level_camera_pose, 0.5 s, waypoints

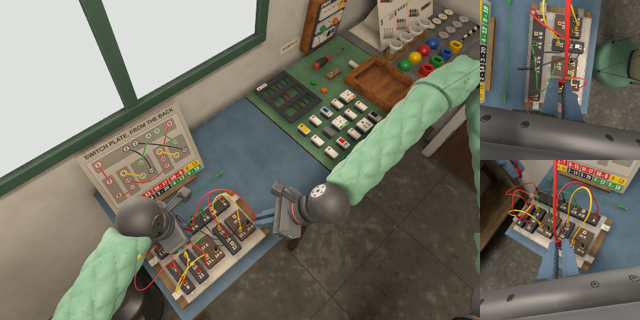R 64 807 307, -66 74 10, 15 0 99, 7. L -122 804 273, 28 94 19, 56 0 -83, 7. Base. Camera 1028, 2 86 52, 100 -2 0
R516702327434574510515500599007 L470701318528594519556500417007 B500500500

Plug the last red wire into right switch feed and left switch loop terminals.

R502729324431571512517500599000 L468729308549574546569500427000
